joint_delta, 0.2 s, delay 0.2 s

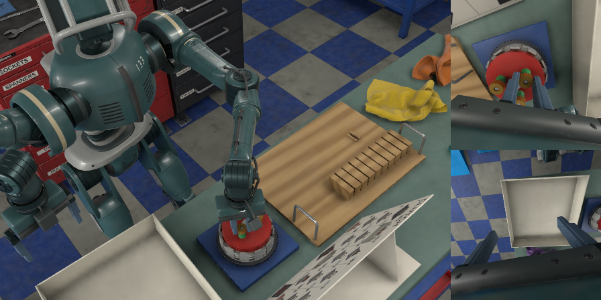R joints -7 118 27 104 -58 100 -155, 360 -389 1187, 0 0 -100, 0 100 0, 110. L joints 90 -2 -86 51 87 -93 -164, 553 -33 993, 0 0 -100, -61 -79 0, 24. Torso joints 410. Base. Camera 1023 -509 2032, -49 46 -74, 73 68 -6

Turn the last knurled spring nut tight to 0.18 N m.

L500500500500500500494511
